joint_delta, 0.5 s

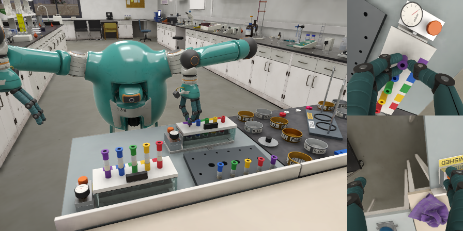R joints 117 76 -66 82 101 -107 -55, 553 -316 237, 1 0 -100, 0 100 0, 126, tips 0 -75 146, 12 74 147, -12 74 147. L joints 115 91 -76 136 -77 85 -77, 378 237 124, 5 1 -100, -85 -53 -5, 5, tips 0 10 145, 12 -12 146, -12 -11 146. Torso joints 389. Camera 1217 45 527, -90 14 -41, 15 99 1

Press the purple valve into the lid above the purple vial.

L496499499499498498496495t500490496i500507497m500508497
